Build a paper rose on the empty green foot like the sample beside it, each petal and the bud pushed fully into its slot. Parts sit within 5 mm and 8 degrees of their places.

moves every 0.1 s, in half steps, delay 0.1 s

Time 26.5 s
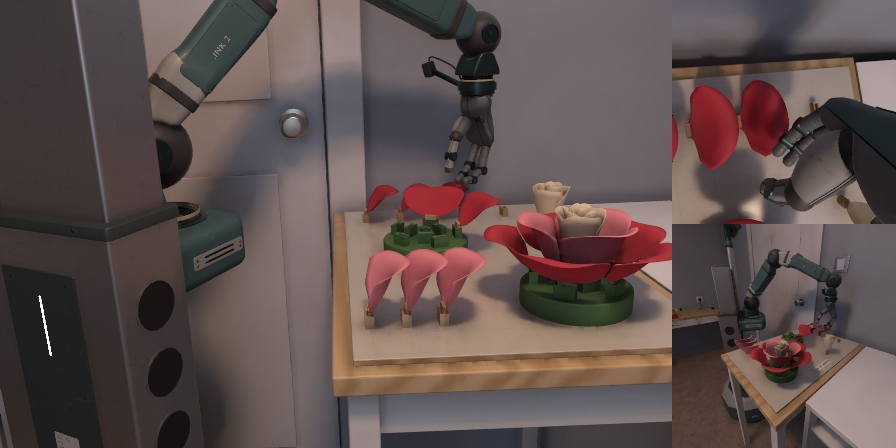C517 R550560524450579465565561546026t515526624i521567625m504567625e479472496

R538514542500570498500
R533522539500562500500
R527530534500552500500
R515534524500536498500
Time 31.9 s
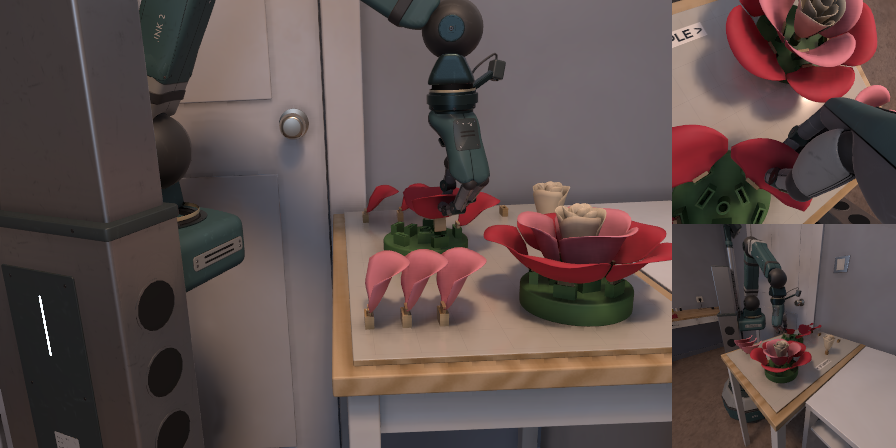C517 R535559463481580557525560424000t515537624i521550625m505549624e458458470

R502516500
R500516498
R503520496
R503522496
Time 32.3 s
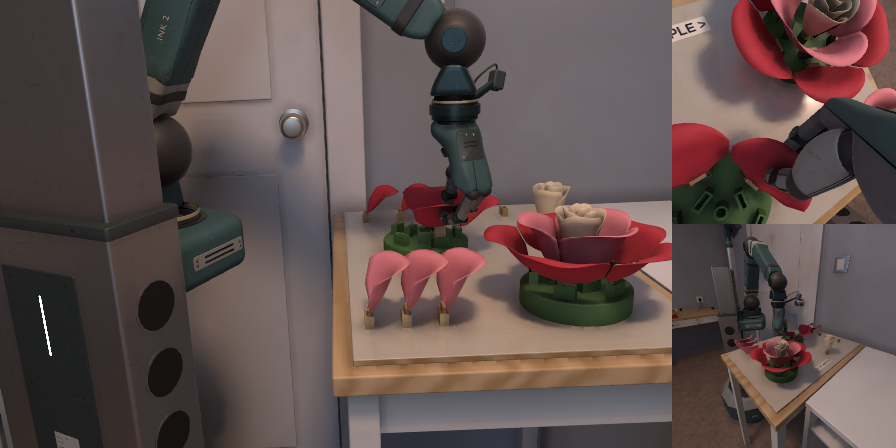C517 R536563463480580557527560425000t515537624i521550625m505548624e460459470

R503524496
R502516498
hold
hold
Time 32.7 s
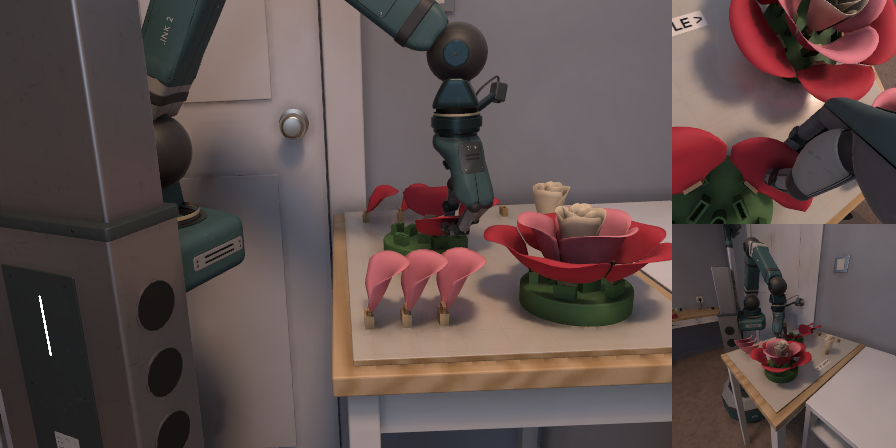C517 R536566462479580557527560425000t515537624i521550625m505548624e462460469

R500500502t500507498i500498499m500498499
R500496500t500502500i500499500m500499500
R501496496t500499500i500501500m500501500
R503496490t500497500i500503500m500503500
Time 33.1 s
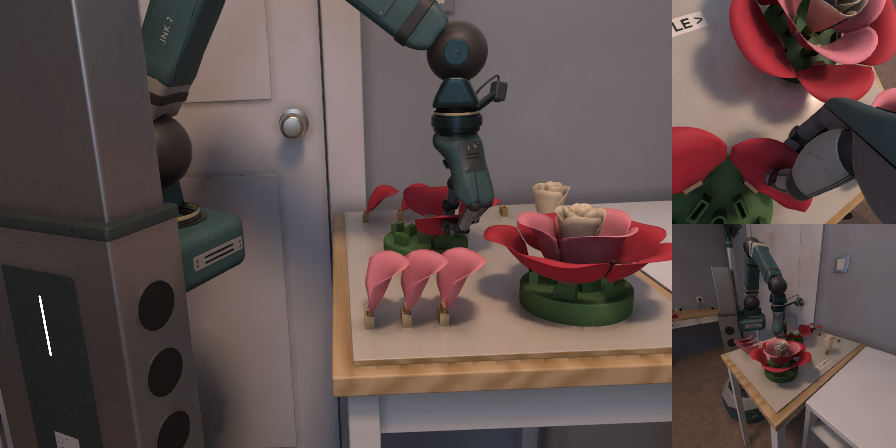C517 R536566462479580557527560425000t515536624i521551625m505548624e462460469

R506494485t500496500i500505500m500505500
R509490479t500488500i500519501m500517501
R509478477t501487499i500516500m500514501
R509464477500498500500i500510500m500512501
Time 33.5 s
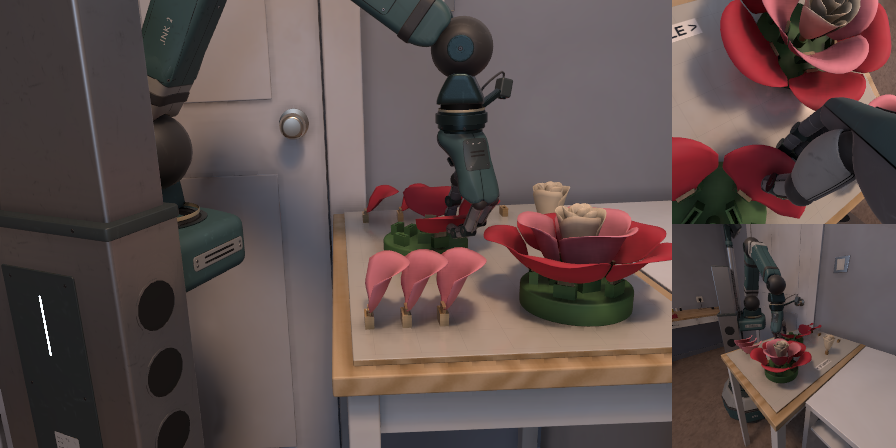C517 R538564459480580557527560425018t515527625i521562626m505559624e462460468

R507446493500494500500t500501500
R508432515500488500500m500503500
R508434554500476500500
R508446586500466500500
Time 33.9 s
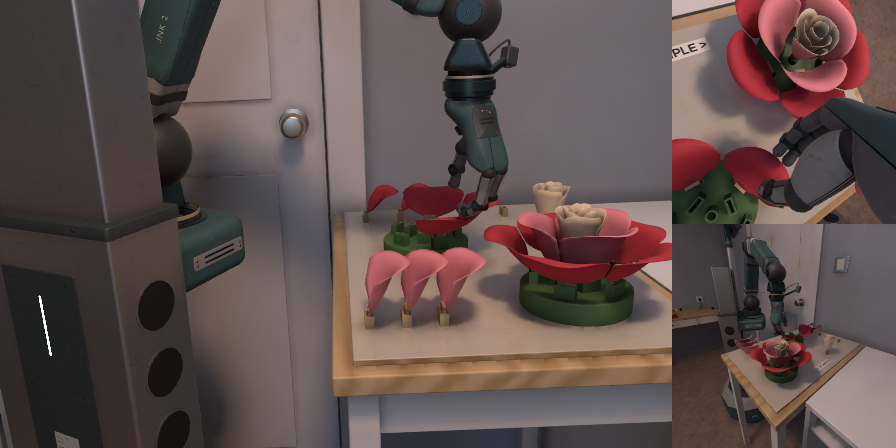C517 R539553459476580555532560427028t515525624i521568625m505567625e460459469

R509468608500458500500
R509488617500452502500
R511504619500446502500
R509514619500444500500
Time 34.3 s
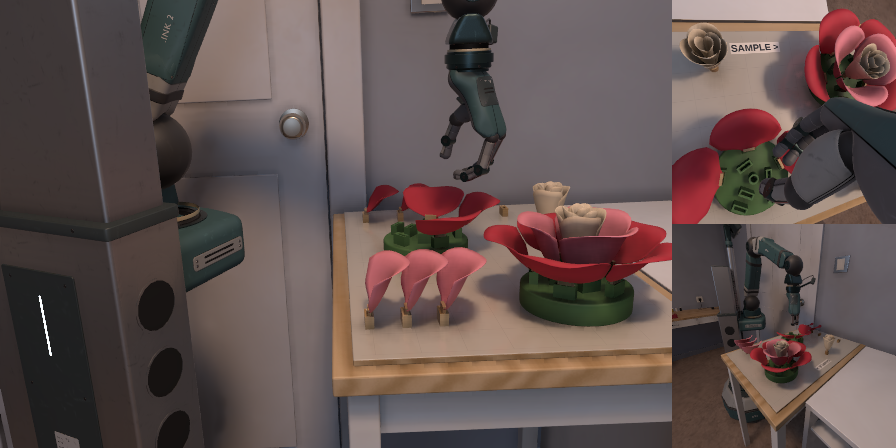C517 R541547481460580545553560440027t515526624i521567625m505567625e459458474

R507520618500442500500
R507526618500442500500
R508534616500442500500
R506540614500444500500
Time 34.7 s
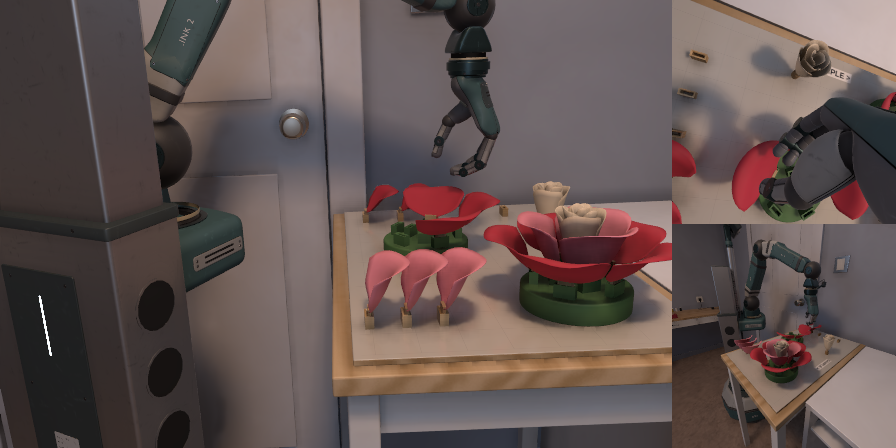C517 R542551504445580525572561466027t515526624i521567625m505567625e465461482

R502544611500450498500
R501548607500456498500
R498552595500466500500
R499552579500476500500
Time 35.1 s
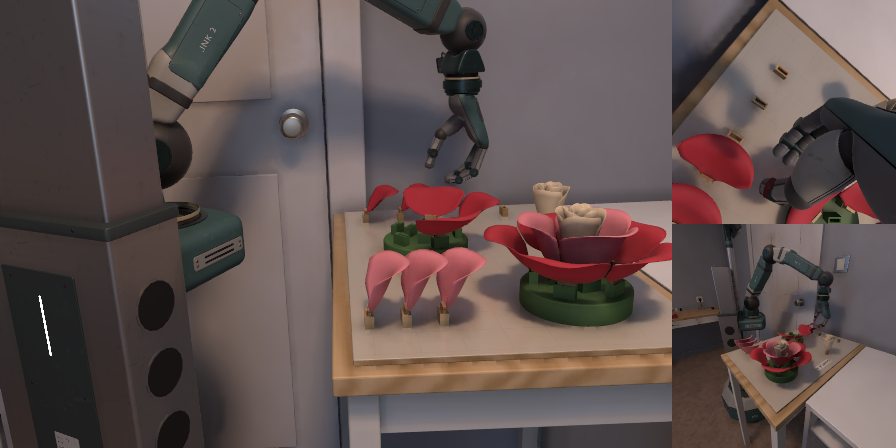C517 R542560526440580505579560493027t515526624i521567625m505567625e472466492

R497546552500486498500
R495538532500494498500
R496524514
R499510504500500500500
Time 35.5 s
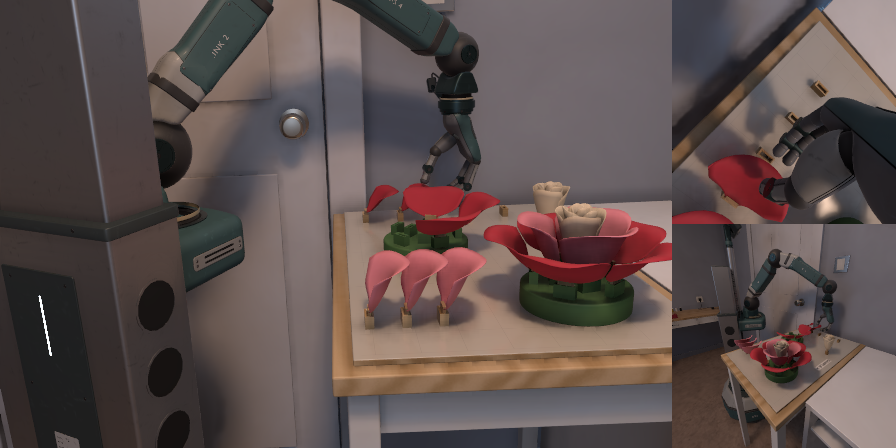C517 R541569536440580500580560500027t515526624i521567625m505567625e477471498

hold
hold
R490504501t500505500i500496500m500496500
R478508499
R472512498t500505500i500495500m500496500
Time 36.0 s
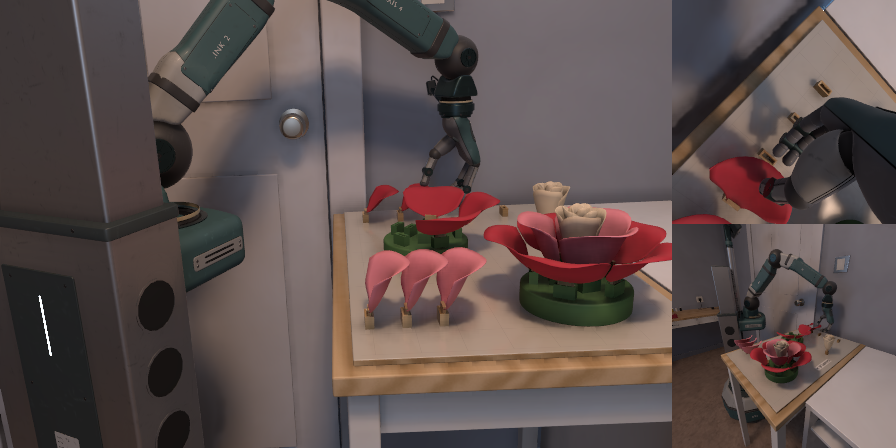C517 R541570536440580500580560500025t515527624i521567625m505567625e477471499

R474512498t500505500i500495500m500496500
R480512501t500504500i500495500m500496500
R484510500t500504500i500495500m500496500
R492506501t500505500i500495500m500496500
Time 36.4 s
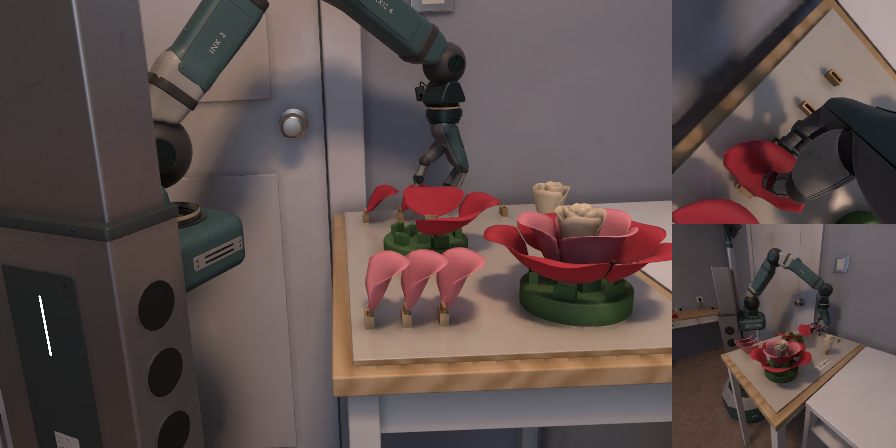C517 R536572536440580500580560500013t515533625i521561625m505561625e474470499

R496504499t500505500i500495500m500496500
Rt500505500i500495500m499496500
Rt500500499i500497500m499496500
Rt500500499i500500499m500496500
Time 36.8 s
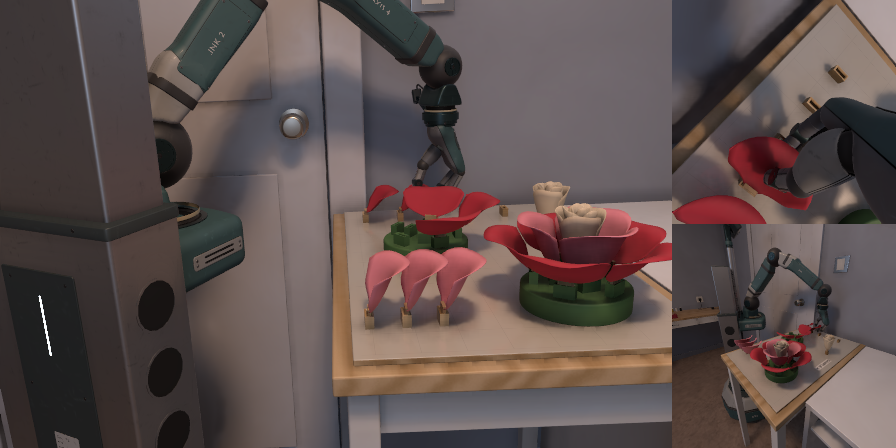C517 R534573536440580500580560500005t515536625i521556626m504556625e474469499

Rm500495500
R500500500t500506499i500497499m500501500
R500498500t501509498i500494499m500500499
R504490501t501513497i500491498m500500499
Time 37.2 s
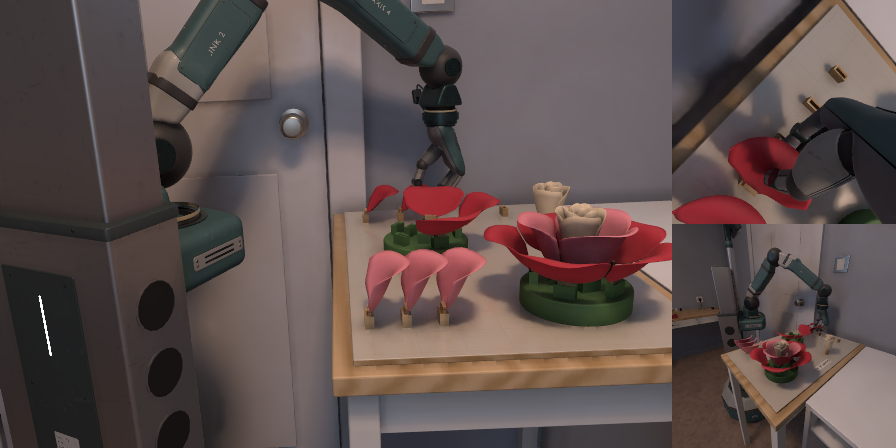C517 R534573536440580500580560500002t515536624i521555625m504552625e474469499

R506480501t501512496
R512470500t501513496i499494498
R516460500500498498500i499496499
R516446498500484498500t502513496
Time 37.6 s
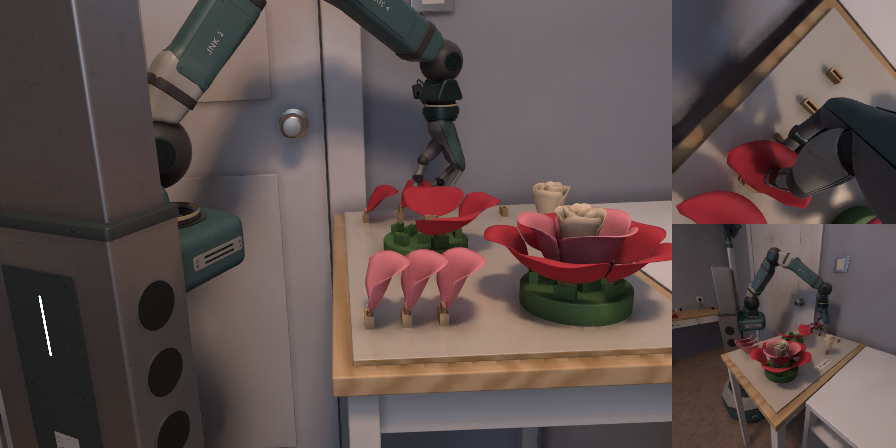C517 R535570536439579499579561500000t515537625i521551625m504552624e473469498

R509434495500466500500i500495498m500498499
R499426490500442500500
R490428482500426500500
R484440473500418500500
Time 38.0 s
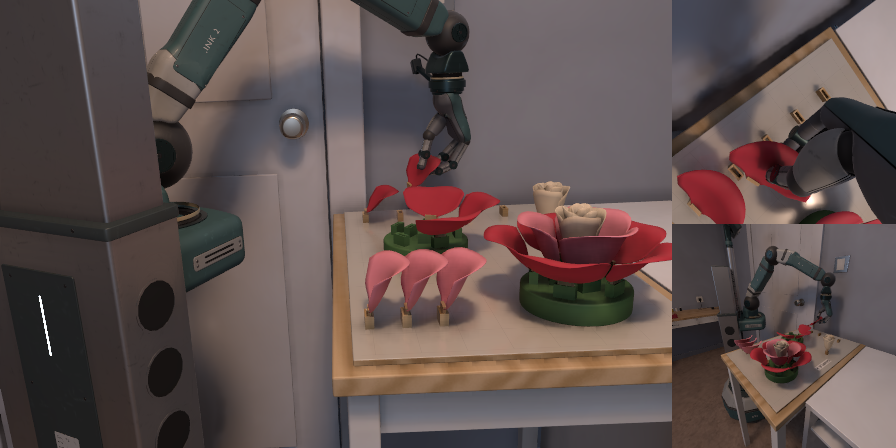C517 R537557534441580486578560519000t515540624i521551625m504553624e471467497

R477454466500416500500
R471468460500414500500
R468480457500416502500
R466488457500416502500
